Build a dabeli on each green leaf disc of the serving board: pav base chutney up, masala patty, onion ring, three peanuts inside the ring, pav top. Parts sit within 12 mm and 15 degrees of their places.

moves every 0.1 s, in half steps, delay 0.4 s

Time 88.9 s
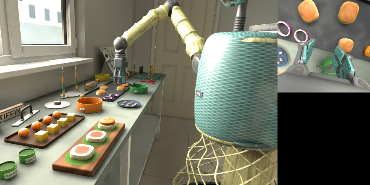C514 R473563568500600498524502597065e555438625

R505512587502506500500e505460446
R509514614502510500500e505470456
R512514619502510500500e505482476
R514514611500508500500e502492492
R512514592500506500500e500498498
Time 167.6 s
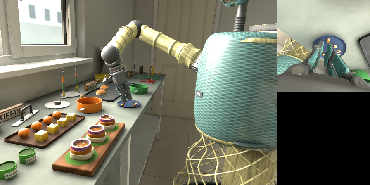C514 R487570500534593513462501593014e494480604

hold
hold
R497512504
R497522505
R497524504
R500520502
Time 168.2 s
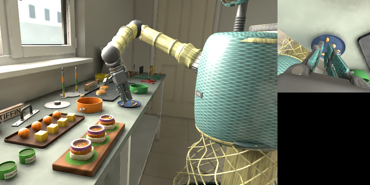C514 R487570501533593514461500592014e494480603

R500514500
hold
R500502498
R500502498500500500493
hold
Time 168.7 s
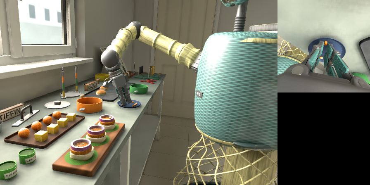C514 R487575502533593514461500592014e493482603

hold
R500502500
hold
R500502500500500500497
hold
hold
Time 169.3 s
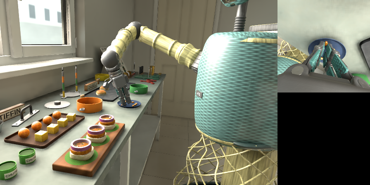C514 R487575501533593514461500592008e493482603

R500488500
R500476498
R500468490502494502500
R496468479504486503500
R492470458506480501500
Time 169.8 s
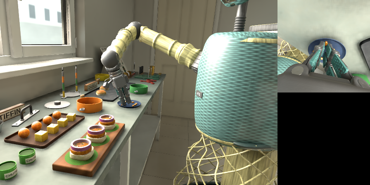C514 R487575501533593514461500592008e493482604

R491474437507474504500e466476415
R489476416507470504500e461476394
R485478405507470504500e463476382
R482480398507470506500e468478379
R482482398505472507500e476480381
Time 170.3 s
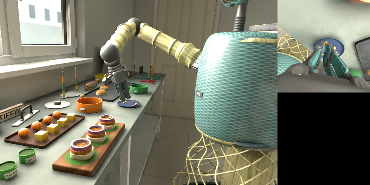C514 R485567495530593520451497587008e491477597

R484484399505472507500e481486384
R484486399505470507500
R484488399505470507500
R484490399505470507500
R482492398503470507500
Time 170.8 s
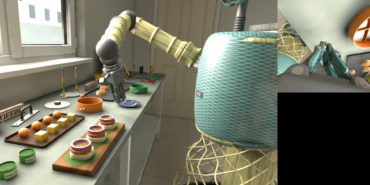C514 R480561466517593534427488568008e481470560

R482496400503470507500
R485498413502472509500
R486500428502472509500
R490498451500476508500
R493500472501482506500
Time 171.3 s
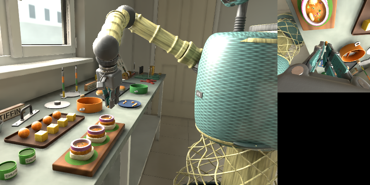C514 R476559441503592540413482547008e480469535

R496500489
hold
hold
hold
hold
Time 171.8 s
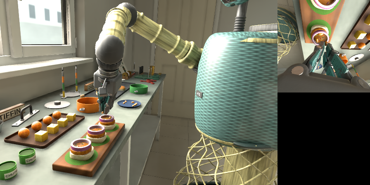C514 R473559427489590541407476527008e483469516

R502504498
R503510496e494512499
R500514498
R500512500
R502508500
R502504498500500500505
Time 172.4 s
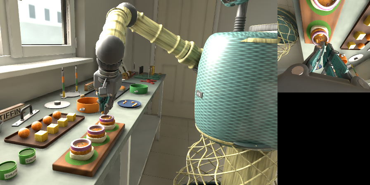C514 R473559426488590541407476527008e483469516

hold
hold
hold
hold
hold
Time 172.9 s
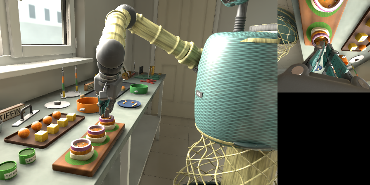C514 R474562426488590541407476527013e482471515

hold
R500490500
R500482502500498500500
R502482511498494498500
R503488523499492496503
